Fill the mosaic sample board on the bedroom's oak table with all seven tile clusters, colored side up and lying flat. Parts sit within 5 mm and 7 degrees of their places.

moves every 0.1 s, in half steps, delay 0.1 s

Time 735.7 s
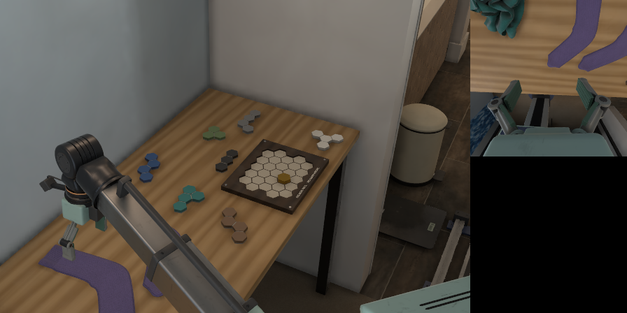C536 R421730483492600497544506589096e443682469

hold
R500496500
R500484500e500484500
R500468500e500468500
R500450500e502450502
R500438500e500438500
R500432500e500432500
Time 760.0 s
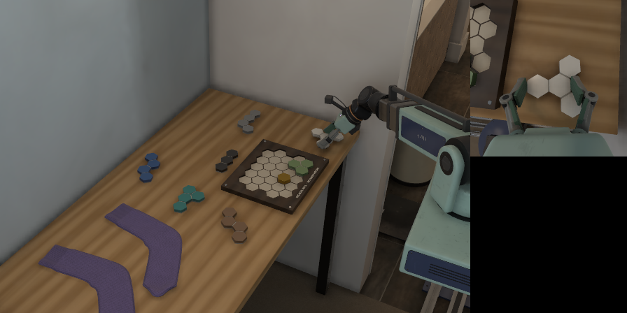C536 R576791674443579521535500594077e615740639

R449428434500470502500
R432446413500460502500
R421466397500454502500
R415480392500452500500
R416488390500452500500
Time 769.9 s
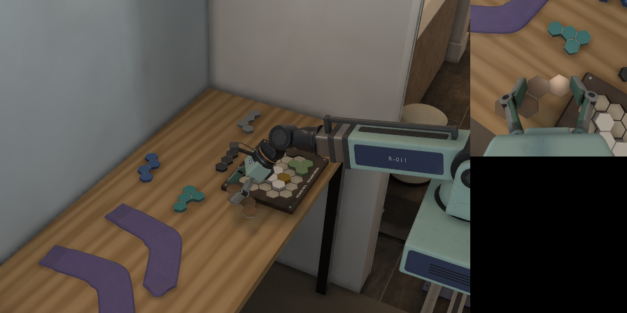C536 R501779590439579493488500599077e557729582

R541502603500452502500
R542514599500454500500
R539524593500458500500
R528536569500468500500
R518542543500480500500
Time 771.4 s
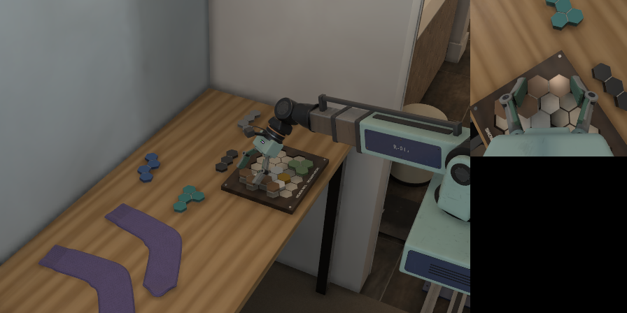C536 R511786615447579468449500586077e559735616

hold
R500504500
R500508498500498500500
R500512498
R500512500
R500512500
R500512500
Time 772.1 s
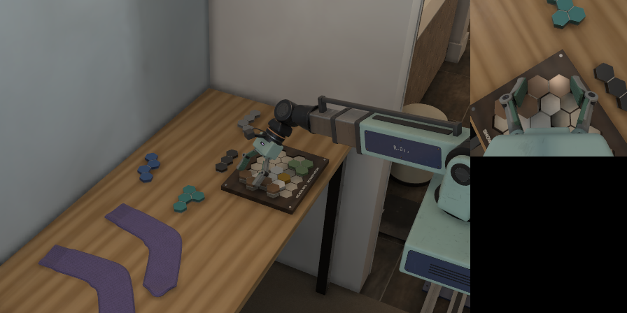C536 R511787615447579468448500585077e559737616

R500512500
R500512500
R500512500
R500512500
hold
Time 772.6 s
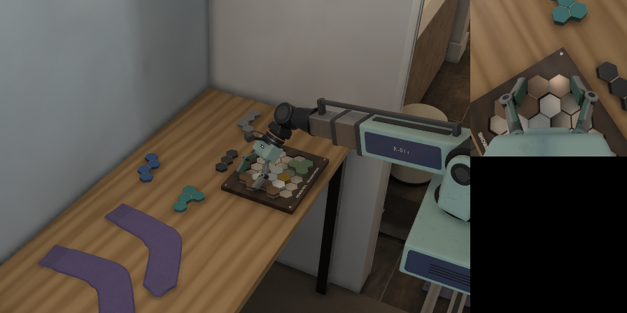C536 R511790615447579468448500585077e559739616

R500498500
hold
hold
hold
hold
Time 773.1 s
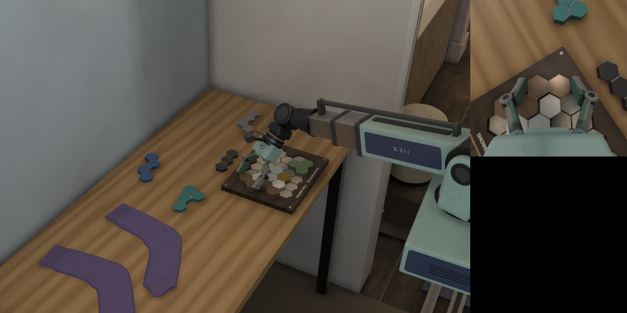C536 R511790615447579468448500585077e558739616

hold
R500492500
R500486500
R500480498
R500478500
hold
R500490500
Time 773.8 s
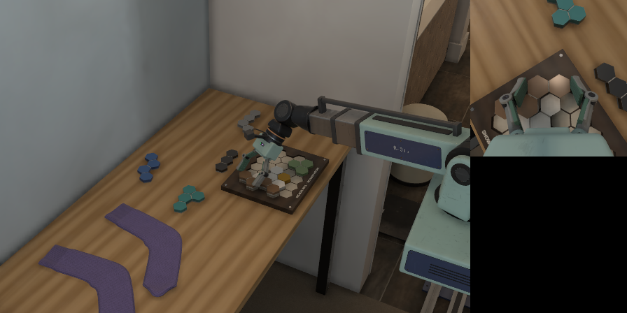C536 R511787615447579468448500585077e559737616

hold
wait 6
R500502500
R500506502
R500510502
R500512502
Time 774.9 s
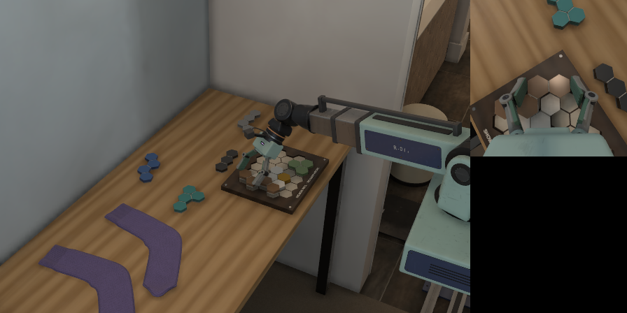C536 R511787615447579468448500585077e559736616

R500512502
R500512500
R500512500
R500514500
R500512500
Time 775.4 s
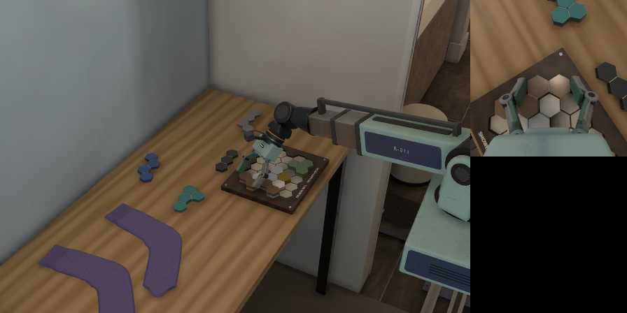C536 R511789615447579468448500585077e558738617

hold
hold
hold
R500500500500500500510
R500500500500500500508
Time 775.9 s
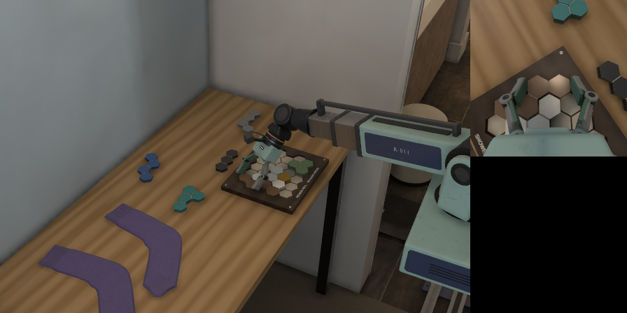C536 R511791615447579468448500585077e558740617

hold
hold
hold
hold
hold
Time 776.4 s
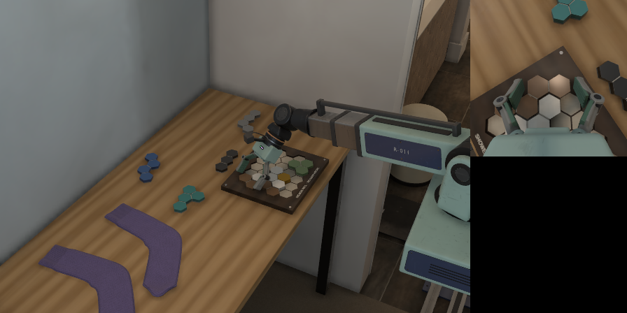C536 R511791615447579468448500585087e558740617

hold
hold
R500484500
R500466502
R496438514
R490422529500498500500
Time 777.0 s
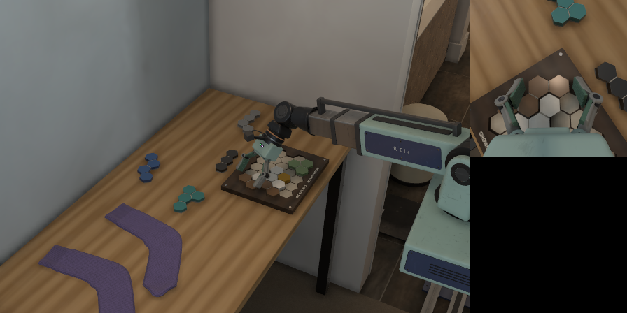C536 R511788616447579468448500585085e558738617

R477430559
R464452588500496500468
R457480609500494500500
R454498618500494500500
R454510616500494500500
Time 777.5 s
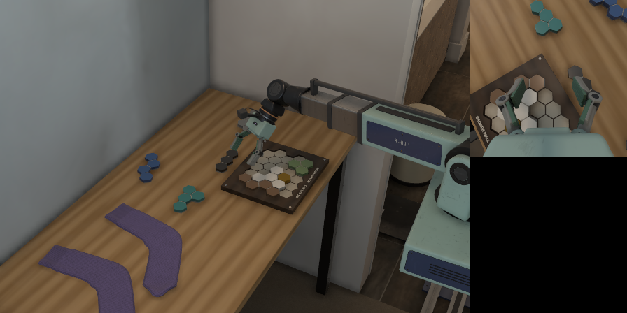C536 R505777630448579467446500584077e553728628

R457516609500494500500
R466520588
R476520563500496500500
R487516534
hold
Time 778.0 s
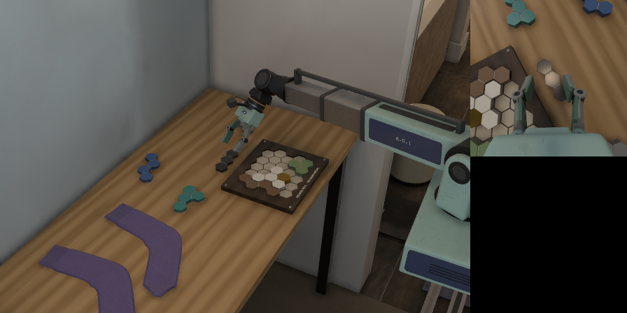C536 R498780648449579465443500582053e543731649

hold
hold
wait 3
R493510495
R485522492
R482538487
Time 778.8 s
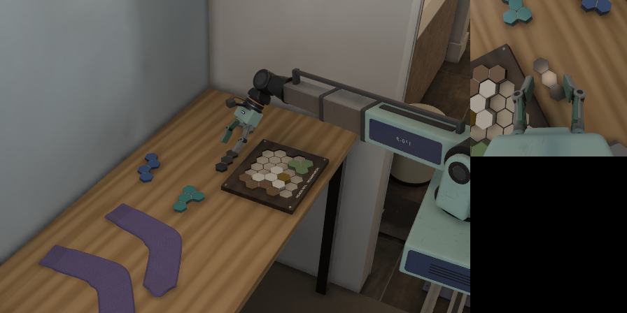C536 R497782649449579465443500582053e542733651

R483546489
R491544493
R495538495
R498530498
R498522500
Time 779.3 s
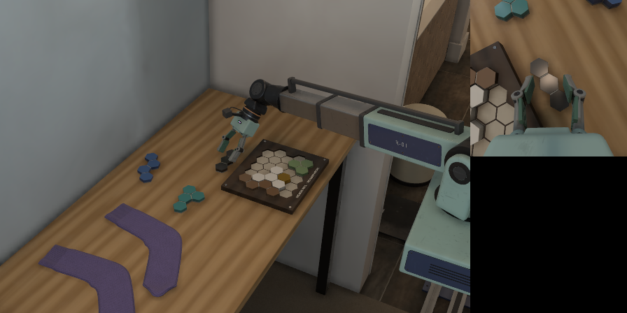C536 R495790648449579465443500582053e540740650

R500514500
hold
hold
hold
R500500500500500500472
hold
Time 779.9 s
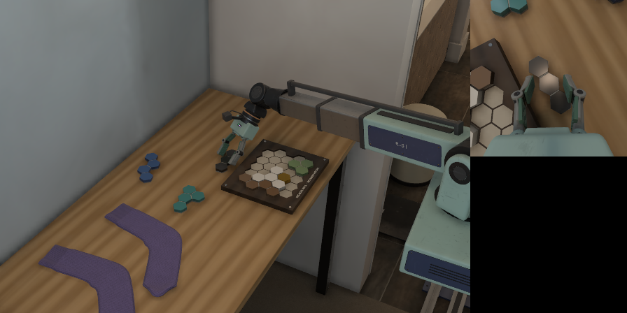C536 R495792648449579465443500582053e540742649

hold
hold
hold
hold
R500482500
R502460498
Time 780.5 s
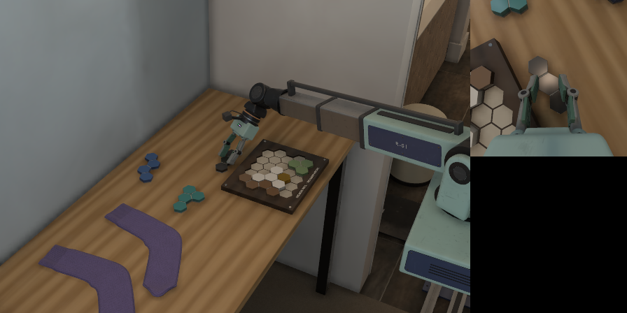C536 R495792648449579465443500582037e540742649

R515428494
R532410487500502500500
R567420474500506500500
R595446462500508500500
R614484455500508500500
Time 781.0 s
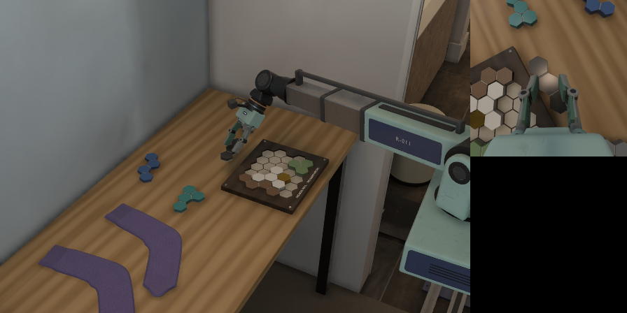C536 R501779645449579466444500583037e544731647

R612512456500508502500
R584534468
R549544481
R522536491
R507522497
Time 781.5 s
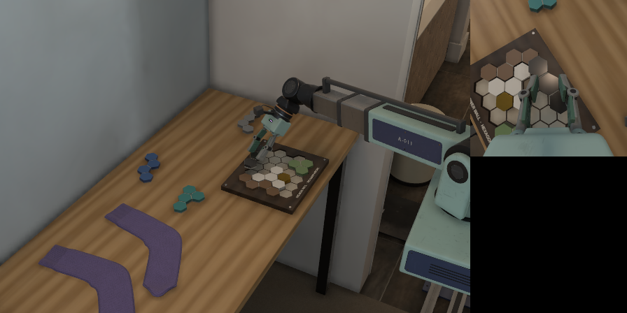C536 R519782638447578468448500585037e563732637

hold
hold
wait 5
R500502500
R500506500
R500510500
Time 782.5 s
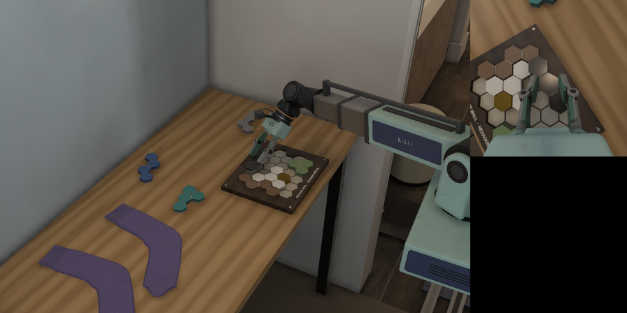C536 R519784638447578468448500585037e564735637

R500510500
R500512500
R500512500
R500512500
R500512500
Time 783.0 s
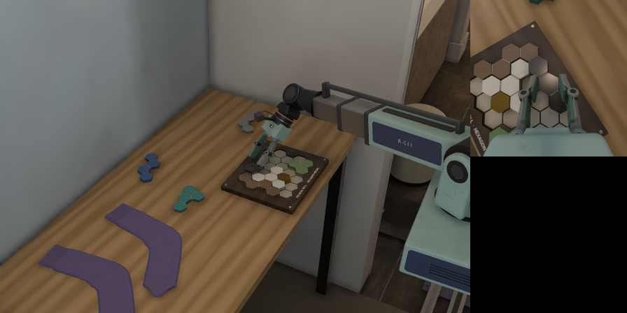C536 R519787638447578468448500585037e564737637

R500512500
R500512500
R500510500
hold
hold
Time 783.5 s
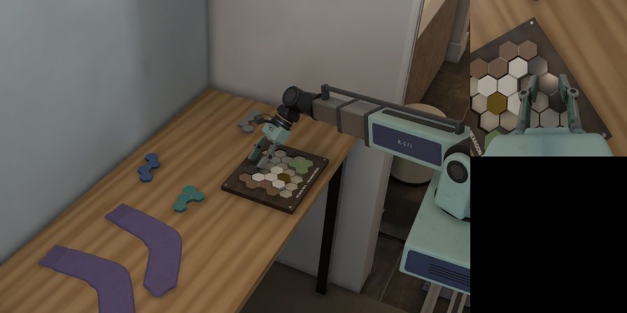C536 R519789638447578468447500585037e564739637

hold
R500500500500500500510
R500500500500500500509
hold
hold
hold
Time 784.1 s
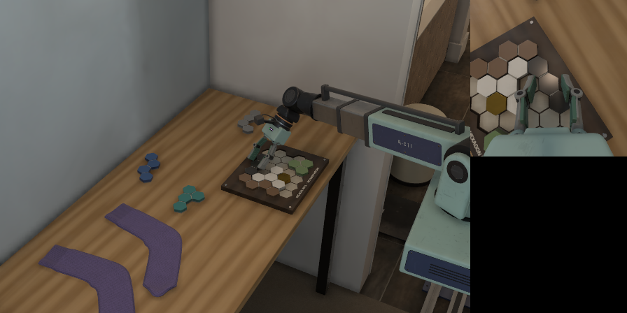C536 R519789638447578468447500585046e564739637

hold
R500482500
R495464495
R474444482500496500500
R449438466500494500500
R419450447500490500500
R399470434500488500540
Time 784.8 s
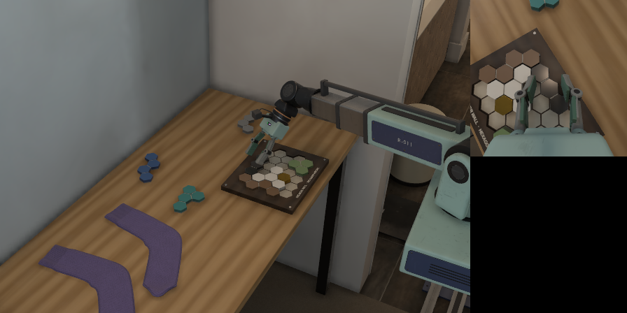C536 R516782636448578467446500584046e561733635

R388488426500486500540
R382500423500486500540
R382506423500486500528
R382510423498486500500
R386512424498486500500
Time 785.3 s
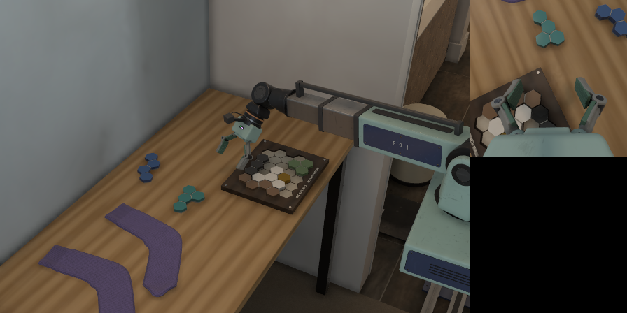C536 R494779622451579463439500579093e540730626

R393514429500486500500
R414518442500488500500
R436518458
R463514474
R482508487500498502500
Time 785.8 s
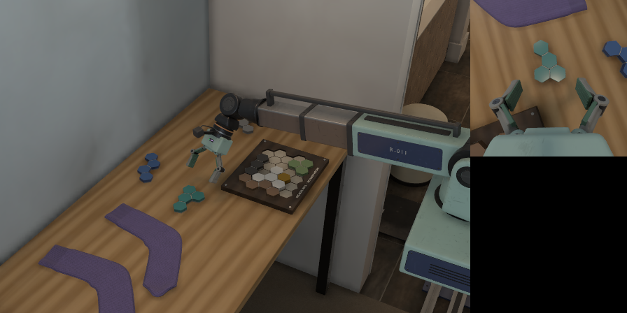C536 R474782609455579458432500573094e520733618

hold
hold
hold
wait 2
R495510495
R489522490
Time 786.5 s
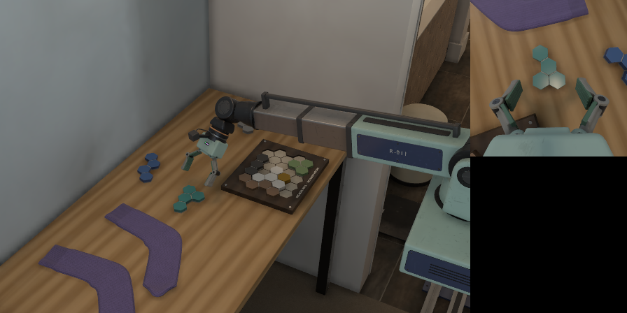C536 R472783607455579458431500573094e518734617

R484536485
R486544488
R491544491
R497540495
R498530498
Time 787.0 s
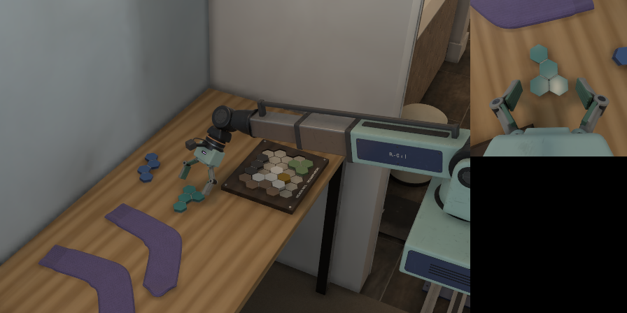C536 R469790605455579458431500573094e516739616

R498524500
hold
R500508500
hold
hold
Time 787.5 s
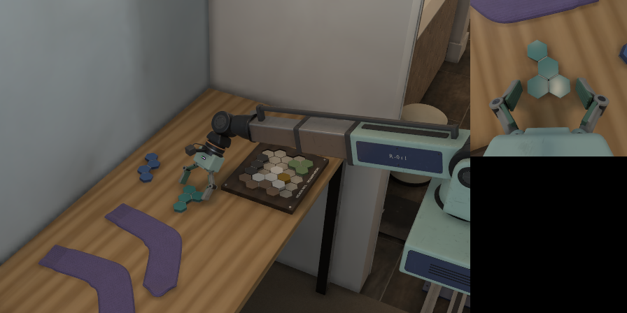C536 R469794605455579458431500573094e515744615

R500500500500500500472
hold
hold
hold
hold
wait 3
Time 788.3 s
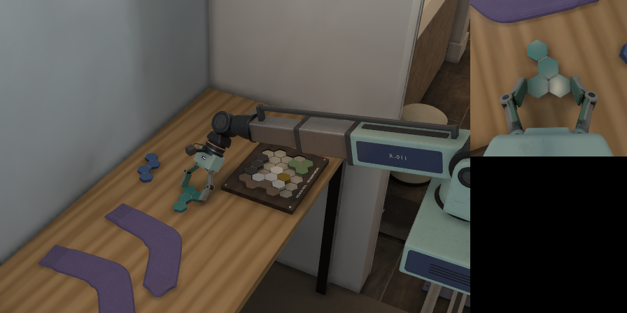C536 R469794605455579458431500573077e515744615

R500482500
R504460503
R523434512500502500500
R547420525500504500500
R576428544500508500500
R601446556500510500500
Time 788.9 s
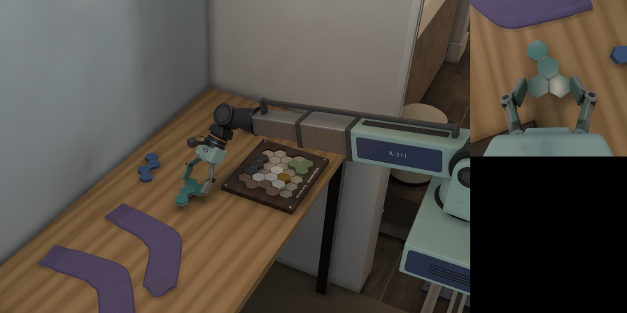C536 R472786606455579458432500573077e518736616

R614466564500510500500
R621480567498510500500
R623490569500510500500
R625496572500510500500
R627500572500510500500
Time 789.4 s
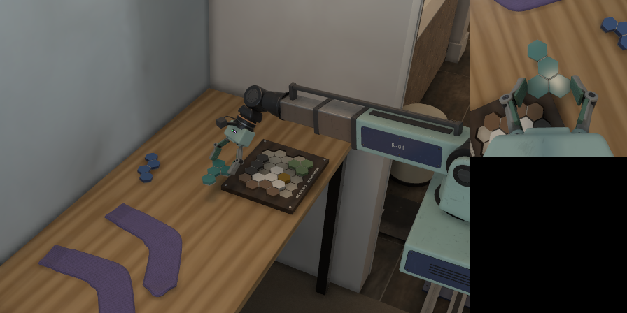C536 R494778619452579461437500578077e540730624

R625502572500512500500
R625504570500512500500
R623508567500512498500
R621514567500510498500
R612522563500510498500
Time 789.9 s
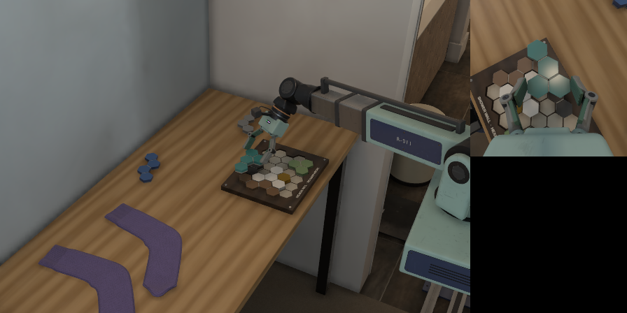C536 R519779633449578465444500583077e564730633

R584534547
R554540530500504500500
R526532514
hold
R504506503
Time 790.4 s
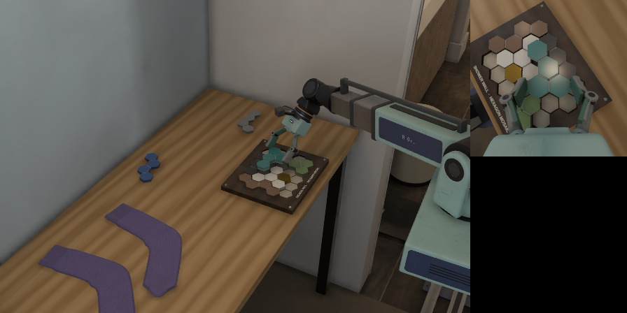C536 R535785642447579467447500585077e578735639

hold
hold
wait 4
R500500500
R500504500
R500510500
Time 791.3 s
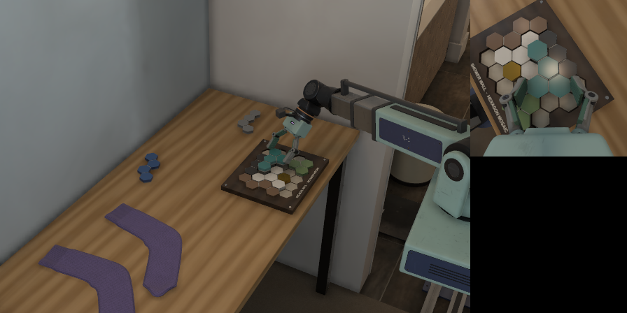C536 R536786642448579468447500585077e578736640

R500512500
R502514500
R502512500
R502512500
R500512500
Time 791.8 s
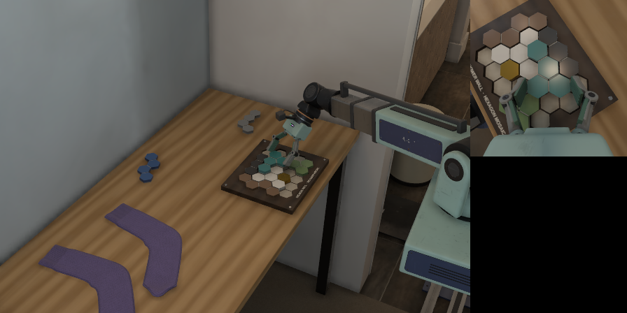C536 R536788642448579467447500585077e578738640

R500512500
R500512500
R500510500
hold
hold
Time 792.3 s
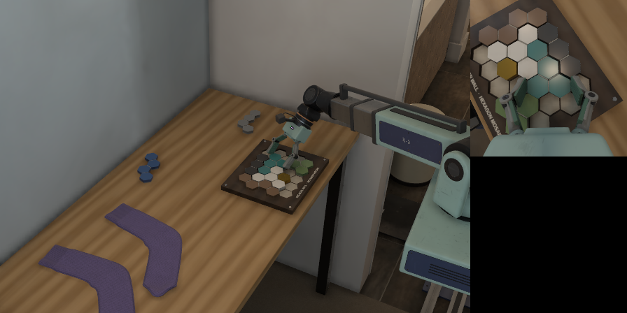C536 R536791642448579467447500585077e578740640

hold
R500500500
hold
R500500500500500500510
R500500500500500500508
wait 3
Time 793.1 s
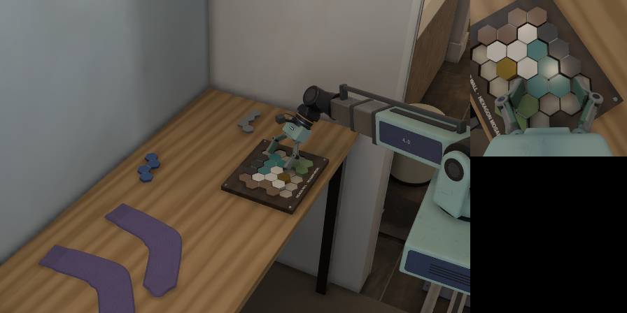C536 R536791642448579468447500585085e578740640

hold
R500482500
R494464501
R471442502500502500500
R443434503500504500500
R408444504500506498500
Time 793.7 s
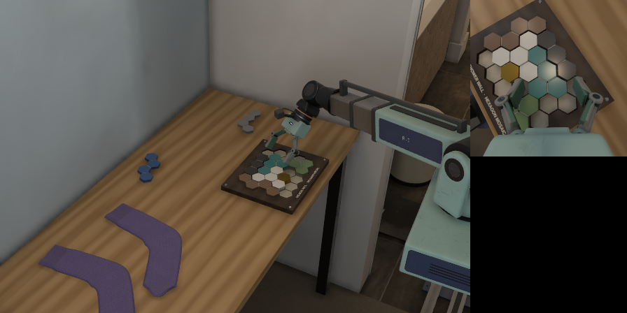C536 R534785642447579468448500585085e577736640

R384460505500508498508
R370478506500510498500
R363488508500510500500
R361494507502510500500
R359498507502510500500
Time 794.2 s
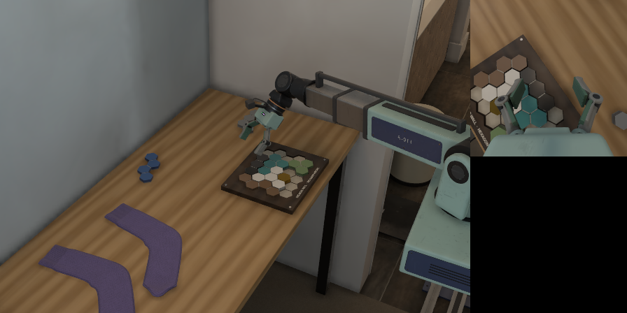C536 R510778643447580471453501588085e558729641

R362500505502512498500
R362502505500512498500
R361504507500512498500
R361504507500510500500
R361506507502510500500
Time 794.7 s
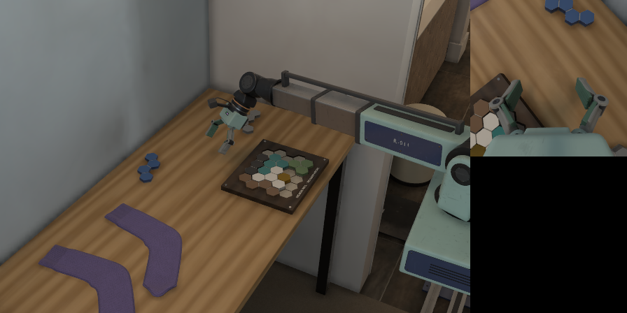C536 R482779645446581476460501592093e533729641

R363506508502510500500
R364508506502510498500
R364508506500510498500
R366510506500510498500
R374510507500510498500
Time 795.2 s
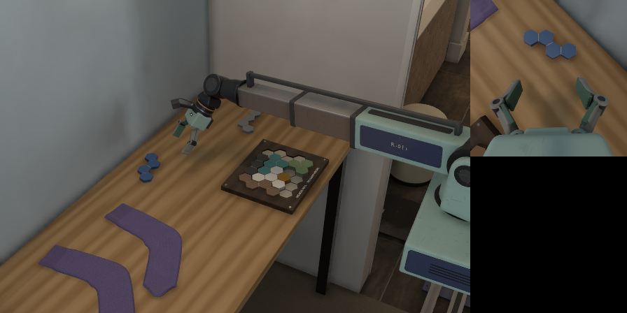C536 R454780646446582480466500594093e507730642

R398512505500508500500
R424514505
R457512502
hold
hold
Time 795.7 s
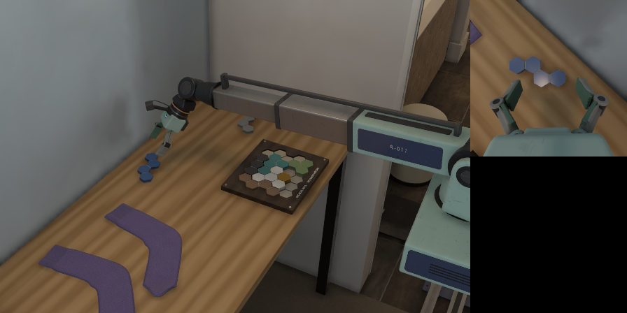C536 R437783647445582482470500595093e489733643

hold
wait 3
R492510499
R484522496
R481538495
R483546495
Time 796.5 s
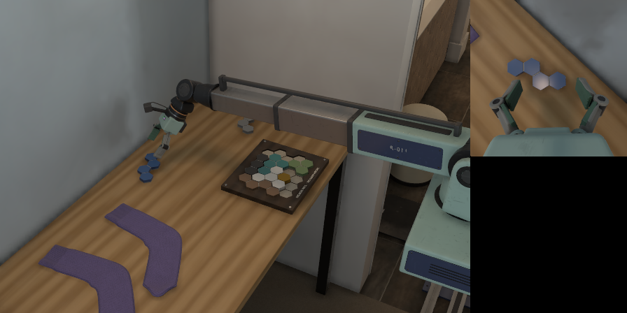C536 R435785647445582483470500595093e487734643

R488544496500502500500
R494538497
R498530498
R500524500
R500514500
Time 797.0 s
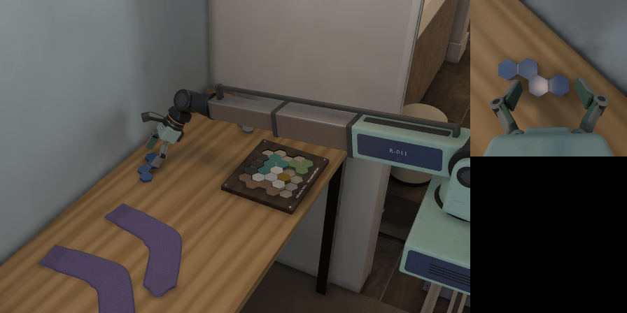C536 R433793646445582483471500596093e485741642

hold
hold
hold
R500500500500500500472
hold
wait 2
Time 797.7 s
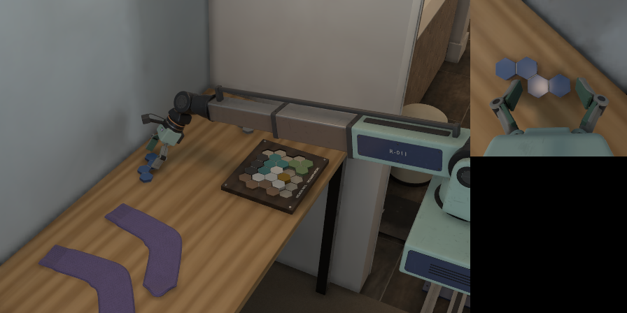C536 R433794646445582483471500596091e485743642

hold
hold
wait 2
R500480500
R506458501500496500500
R532432503500488500500
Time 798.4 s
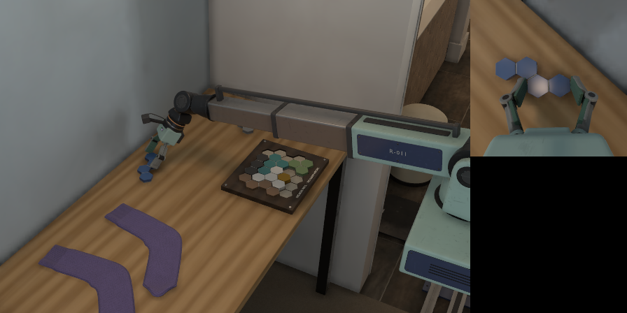C536 R433793646445582483471500596077e485743642

R564422504500476500500
R598432507500464500500
R620450510500456500500
R632468510498450500500
R638482511498448500500
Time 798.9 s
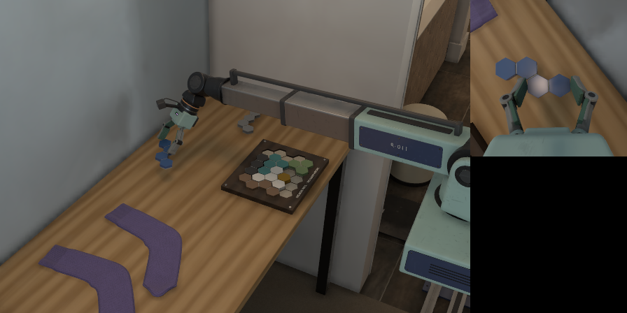C536 R449780647449582473452500588077e495731647

R638488511498448500500
R640492511500448500500
R640496513500448500500
R640498511500446500500
R640500511498446498500
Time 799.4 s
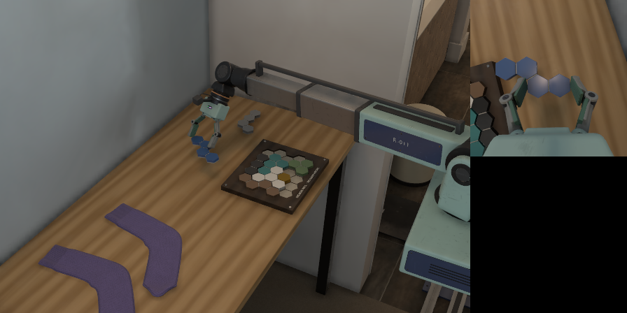C536 R477778650462582457424499565077e514729656

R642502511498446498500
R642504513498448498500
R642504513500448500500
R642506513500448500500
R640508513500448498500
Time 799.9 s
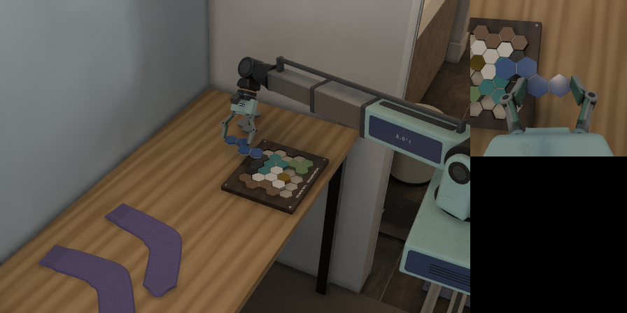C536 R505778652480582446406500534077e531729664

R638514513500448498500
R630522512498450498500
R602534509498462498500
R570540507498474498500
R536532505500486498500
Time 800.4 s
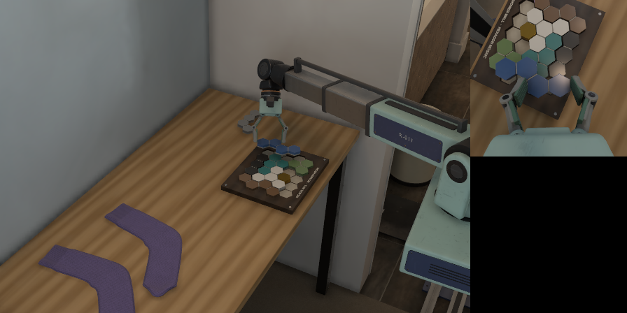C536 R530782654498581442400500502077e545731667

hold
R504508501
hold
hold
hold
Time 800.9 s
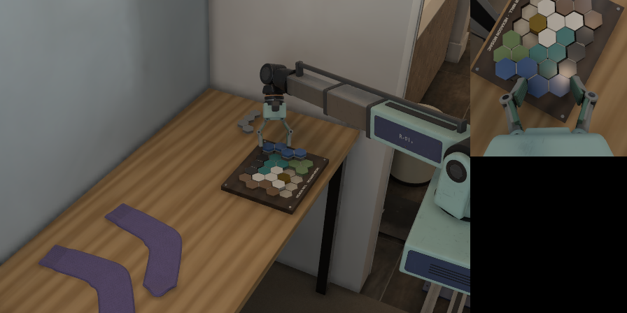C536 R533786655502582442400500498077e547735668

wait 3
R500500500
R500504500
R500510500
R500512500
R500512500
R500512500
R500512500
